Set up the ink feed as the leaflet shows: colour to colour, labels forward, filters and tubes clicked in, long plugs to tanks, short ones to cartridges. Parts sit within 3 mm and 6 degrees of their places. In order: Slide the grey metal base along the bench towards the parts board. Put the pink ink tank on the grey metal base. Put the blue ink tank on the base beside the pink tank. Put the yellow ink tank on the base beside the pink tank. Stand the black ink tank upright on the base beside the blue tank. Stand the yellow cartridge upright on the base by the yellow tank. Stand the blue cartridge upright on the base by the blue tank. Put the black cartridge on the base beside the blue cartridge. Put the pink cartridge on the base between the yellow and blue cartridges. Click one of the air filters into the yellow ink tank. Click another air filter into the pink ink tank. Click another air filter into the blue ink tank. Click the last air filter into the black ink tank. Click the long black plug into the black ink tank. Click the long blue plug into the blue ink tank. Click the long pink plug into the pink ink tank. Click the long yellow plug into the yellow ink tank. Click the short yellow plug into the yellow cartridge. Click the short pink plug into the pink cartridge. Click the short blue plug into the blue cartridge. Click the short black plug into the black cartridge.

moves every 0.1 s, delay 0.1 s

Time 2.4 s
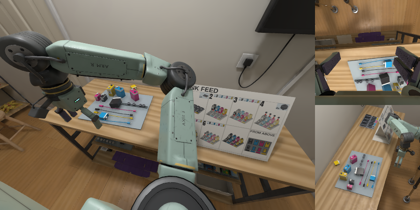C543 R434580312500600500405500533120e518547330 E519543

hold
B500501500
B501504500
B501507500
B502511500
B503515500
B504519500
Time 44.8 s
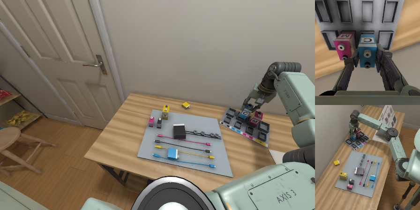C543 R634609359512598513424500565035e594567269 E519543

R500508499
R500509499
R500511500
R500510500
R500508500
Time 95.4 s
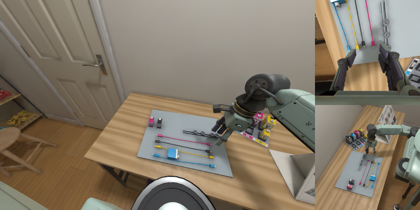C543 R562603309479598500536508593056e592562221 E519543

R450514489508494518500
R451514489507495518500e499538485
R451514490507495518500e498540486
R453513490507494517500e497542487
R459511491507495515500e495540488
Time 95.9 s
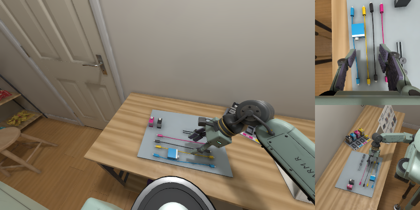C543 R537611304451587509525504597056e592582214 E519543

R465509492506496513500e494535490
R474506494505497510500e494525492
R485504497e497514496
hold
hold
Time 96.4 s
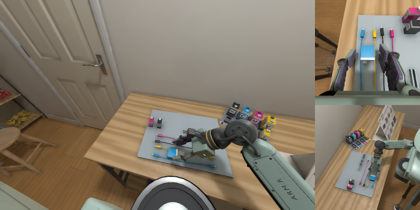C543 R523614301437577513519499598056e590592211 E519543

hold
R500505501500500499500
R500511501500499497500
R499515501
R500514500
R500511500
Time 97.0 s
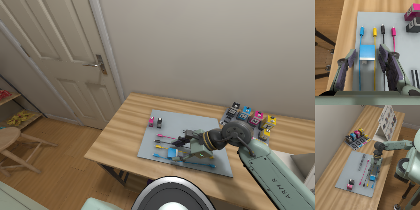C543 R523618301439578512518499598056e590594211 E519543

R500506500
R500503500
hold
hold
R500500500500500500477
hold
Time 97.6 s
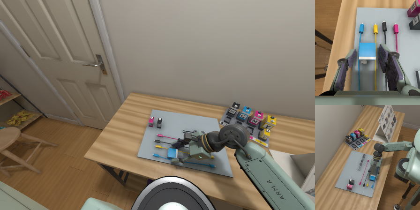C543 R523621301439578512518499598056e589594211 E519543

hold
hold
hold
hold
hold
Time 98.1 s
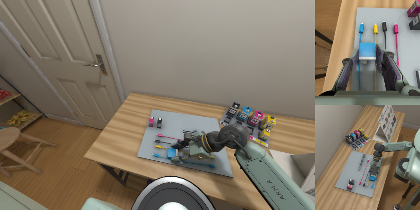C543 R523621301439578512518499598041e589595211 E519543

hold
hold
R500500500500500500490
hold
hold
hold
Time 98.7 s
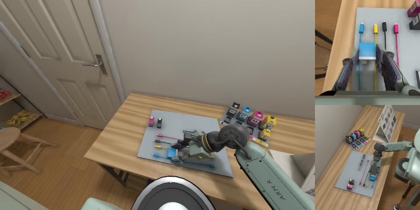C543 R523621301439578512518499598041e589595211 E519543

hold
R501489500500499495500
R502480501501497490500
R505478505503494486500
R509482509503493485500
R513487514503493484500
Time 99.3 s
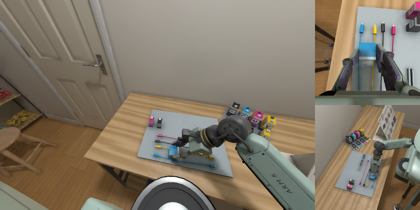C543 R525614302451586511512494599041e593582218 E519543

R515493517503494484500
R516496518504493483500
R517496518504493483500
R517495518504494483500
R517495518504494483500
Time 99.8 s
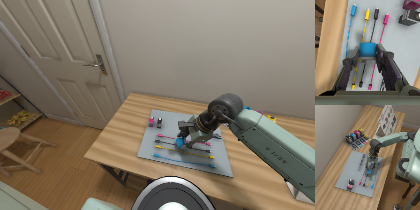C543 R533610311477597512497487599041e595567231 E519543

R517496518503493483500
R517496518503493483500
R517496518504493483500
R517496518504494483500
R518498519504493482500
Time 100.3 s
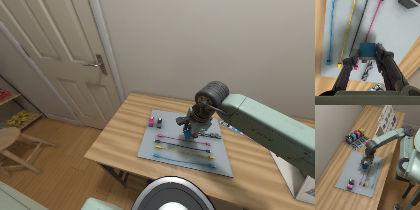C543 R542608321506598517480484597041e594556241 E519543

R518501520504493482500
R518504520504493483500
R518505520504493483500
R519506521504493483500e498494518
R518506521504493483500e501504520
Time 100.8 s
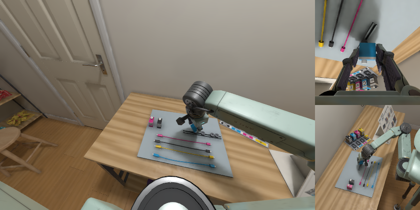C543 R551609331533591525464487592041e592548250 E519543

R518506520504494483500e500503519
R518506520504494483500e498497516
R518506520504493483500e496495516
R517508519503493483500e500503516
R514512515503493484500e502514517
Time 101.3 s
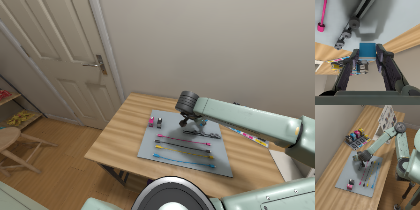C543 R561613342555575536450495586041e591549259 E519543

R510515510503494486500e502514515
R505511505
R501504501501499497500
hold
hold
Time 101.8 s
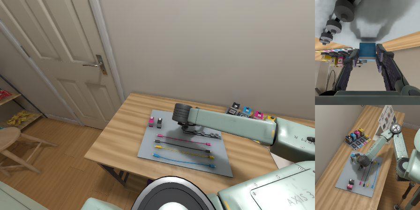C543 R565617346564564542444501583041e592552264 E519543

R499502500
R499504499
R499506499500500499500
R500507499
R500507500
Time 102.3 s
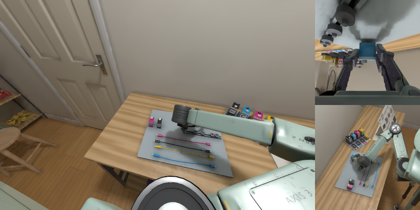C543 R564619346564564542444501583041e592553265 E519543

R500506500
R499505500
R500504500
R500503500
hold
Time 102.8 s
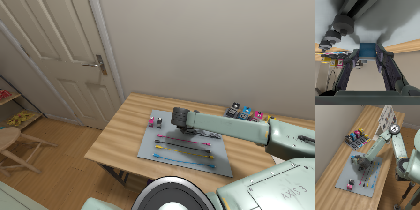C543 R564621346565563543444501583041e592554266 E519543

hold
R500502500499499501510
R500502500499499501509
hold
hold
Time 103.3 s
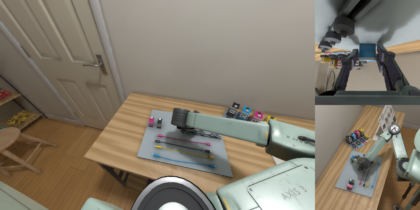C543 R564622346564564543444501583050e592554265 E519543

R500495500
R500487500
R500478499
R500470500
R500471500
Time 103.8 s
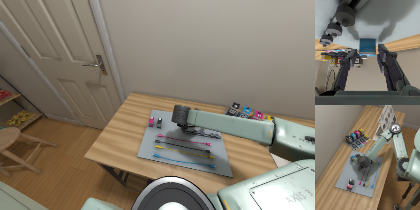C543 R564615346564564543444501583050e591550262 E519543

R501477500e498493493
R500486501
hold
R500499500
hold
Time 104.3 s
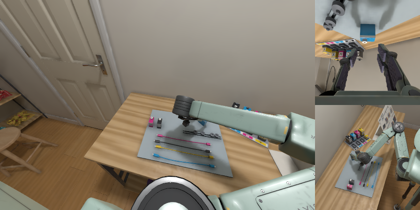C543 R564607346564564543444501583050e591548260 E519543

hold
R501500500496501506488
R502501501492502513500
R502501501490503516500
R501501501490504516500
R501501501490505516500
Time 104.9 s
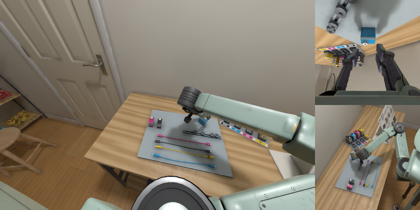C543 R565607346553578533446501584038e592550258 E519543

R502501501491506517500
R502501502491506517500
R502501502492507516500
R502500502493508515500
R502500501493509515500
